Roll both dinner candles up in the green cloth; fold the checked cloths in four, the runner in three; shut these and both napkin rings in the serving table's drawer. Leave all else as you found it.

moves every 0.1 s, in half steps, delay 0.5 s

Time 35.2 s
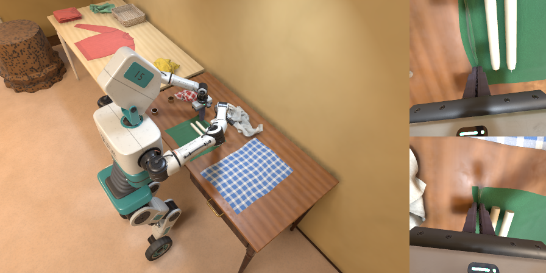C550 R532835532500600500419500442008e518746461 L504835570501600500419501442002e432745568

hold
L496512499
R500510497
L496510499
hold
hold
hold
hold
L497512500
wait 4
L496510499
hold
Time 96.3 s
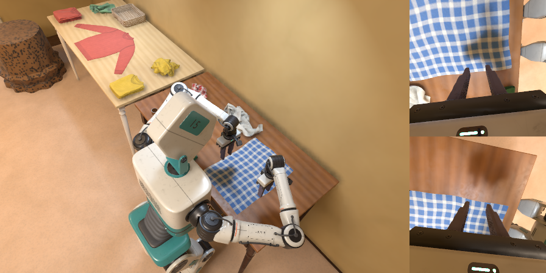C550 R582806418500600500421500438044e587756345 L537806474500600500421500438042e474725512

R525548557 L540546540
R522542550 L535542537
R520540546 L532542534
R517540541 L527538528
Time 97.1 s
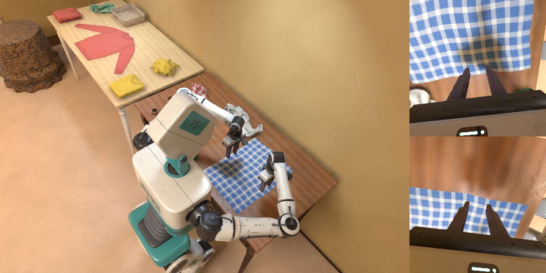C550 R588818432499600500421499438044e586760358 L547818484499600499421499438042e479734511

R501524506 L502524504
R500522503 L499522502
R500520503 L502520501
R499518502 L502518501
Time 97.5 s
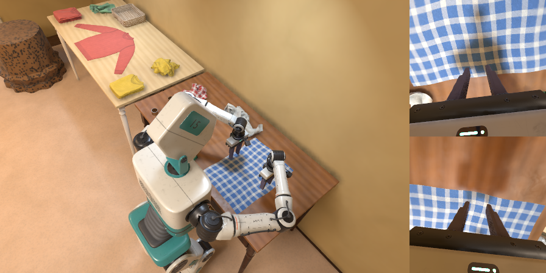C550 R591827440499600500421499438044e585764366 L552827490500600499421499438042e483740509

R500516500 L500514500
L500508500
hold
hold
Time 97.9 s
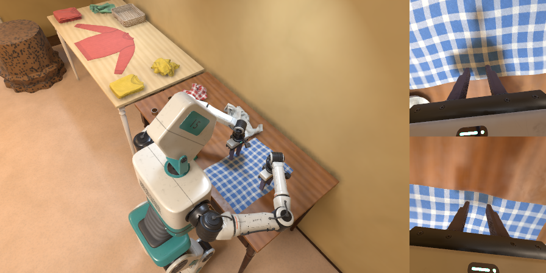C550 R592831441499600500421500438044e584766366 L553831490500600500421500438042e483742509

hold
R500502500 L500502500
R500504500 L500504500
R500508500 L500506500
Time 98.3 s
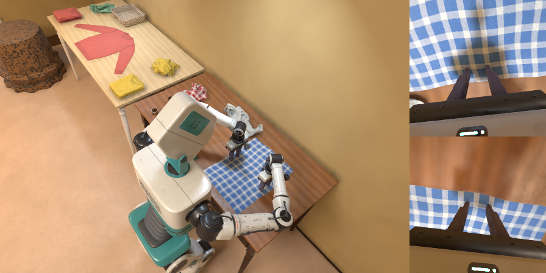C550 R592834441500600500421500438044e584767366 L553834491500600500421500438042e484744509

R500508500 L500506500
R500510500500500500497 L500506500
L500508500
hold
R500508500
R500508500500500500490 L500508500500500500490
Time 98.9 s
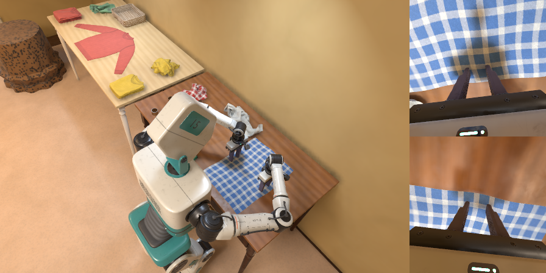C550 R592835441500600500421500438044e584767366 L553835491500600500421500438042e484744509

R500508500500500500490 L500508500500500500490
R500508500500500500497 L500508500500500500490
hold
R500508500500500500497 L500508500500500500490
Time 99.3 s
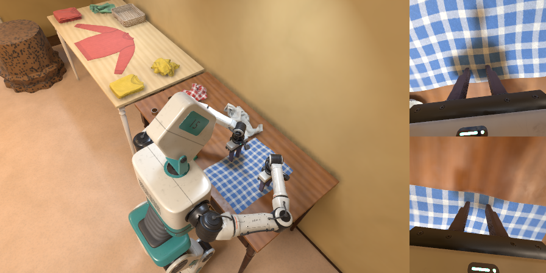C550 R592835441500600500421500438041e584767367 L553835491500600500421500438042e484745509

hold
L500506500
L500506500500500500496
L500508500
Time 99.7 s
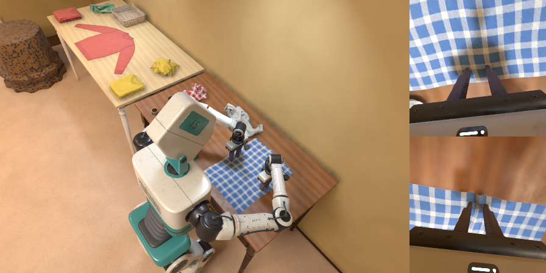C550 R592835441500600500421500438029e584768367 L553835491500600500421500438039e484745509

hold
R500508500500500500490 L500508500500500500490
R500508500500500500490 L500508500500500500490
R500508500500500500490 L500508500500500500496
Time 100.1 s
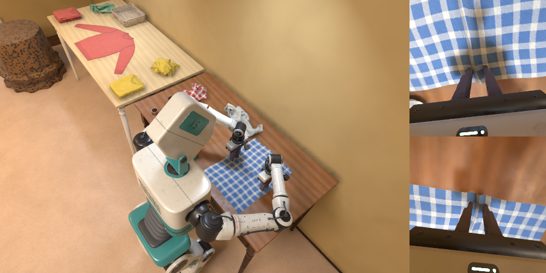C550 R591835441500600500421500438026e584768367 L553835491500600500421500438029e484745509

hold
hold
R500508500500500500497
hold
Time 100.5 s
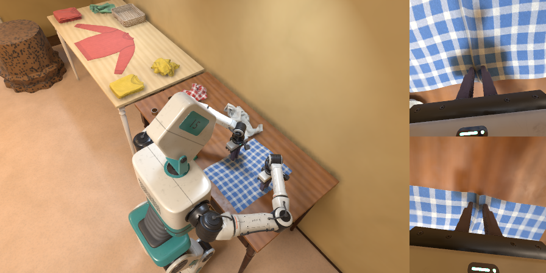C550 R591835441500600500421500438026e584767367 L553835490500600500421500438018e484745509

hold
hold
hold
hold
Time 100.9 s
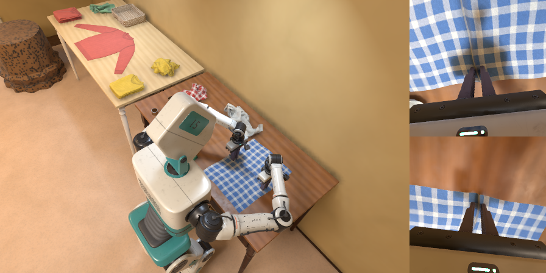C550 R591835441500600500421500438013e584767367 L553835490500600500421500438014e484745509

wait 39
R500510500500500500493 L499508502499500502493
R500508500500500500493 L499508502499500502493
R500508500499500502493 L500508500500500500493
R502508501499500502495
hold
L499508502500500500495
hold
hold
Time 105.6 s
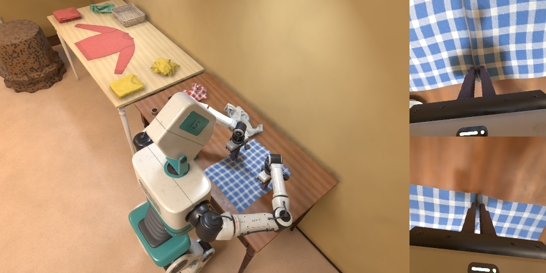C550 R591835441501600500421500438003e584767367 L553835490500600500421500438014e484745509

hold
hold
hold
hold
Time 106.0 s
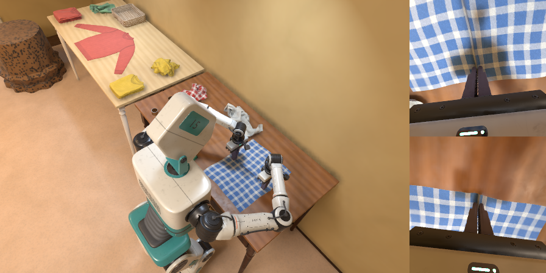C550 R591835441500600500421500438002e584767367 L553835490500600500421500438002e484745509

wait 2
R501484498503500500500 L499484502
R503458500 L499458502
R503442500502500497500 L502440501501500498500
R501442498 L502440501502500497500
R502444501502500497500 L500444503
R503446502502500497500 L503446502502500497500
R504448501 L503448502
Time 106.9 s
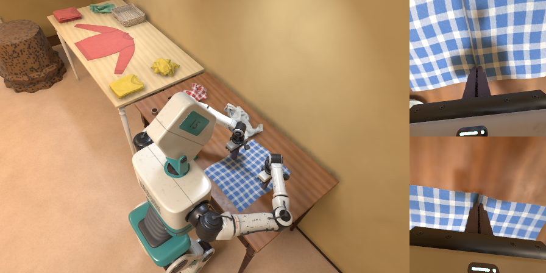C550 R591834441500600500421500438002e584767366 L553834491500600500421500438002e484744509

R503448502502500497500 L502450504504500498500
R505450504 L502450504
R506452502502500497500 L505450504502500497500
R506454505504500495500 L506454505504500495500
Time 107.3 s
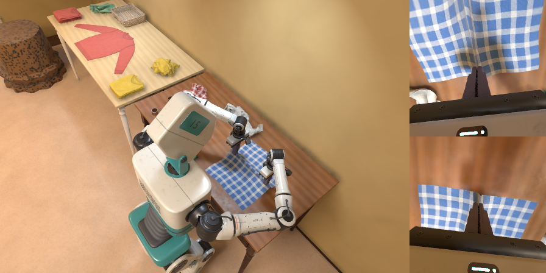C550 R592821442502600502422503438002e585762365 L553821491502600501421502438002e482737510

R508454506503500492500 L508456506504500495500
R512454507503500492500 L511456509505500494500
R516456512505500494500 L515456514505500494500
R521458516505500494500 L519456517506500495500
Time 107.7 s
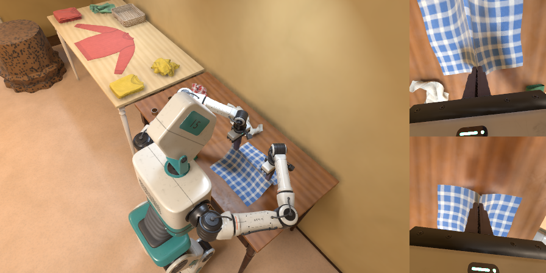C550 R593810442504600504422506438002e586757366 L554810491504600503421505438002e480732510

R524458518505500494500 L524458518506500495500
R527458518505500494500 L525460519506500492500e504476488
R527460521506500492500 L527460523506500492500
R530462523506500492500 L529460525506500492500
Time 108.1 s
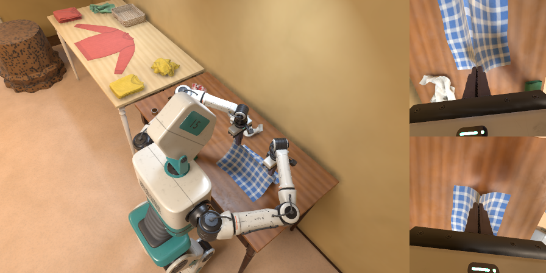C550 R595800443509599507422511438002e586752366 L556800493508600506422510439002e479727510

R535462524506500492500 L531462526506500492500
R533462526506500492500 L535464527506500492500
R532466524504500491500 L533468526506500495500
R522480514 L519480517505498496500
